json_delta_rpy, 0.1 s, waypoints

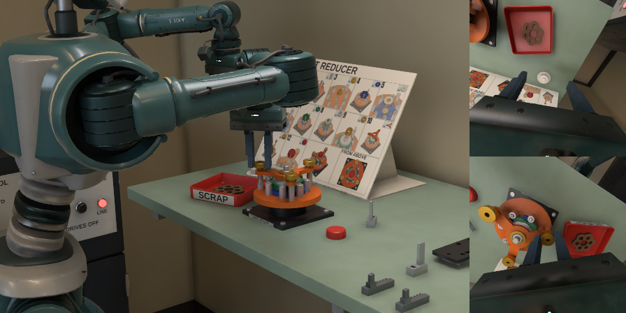R 421 93 110, 1 1 -100, -79 61 0, 25. L 442 319 192, 1 0 -100, -34 94 0, 80. Base. Camera -191 -1375 554, 34 90 -26, 93 -36 -4

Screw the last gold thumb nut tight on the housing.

{"right": {"position": {"x": -0.3, "y": -0.1, "z": -0.2}, "rotation": {"roll": 0.0, "pitch": 0.0, "yaw": 1.7}, "grip": 0.19}, "left": {"position": {"x": 0.1, "y": 0.1, "z": -0.3}}, "base": {"forward": -0.5, "left": -0.2, "turn_left": 0.0}}
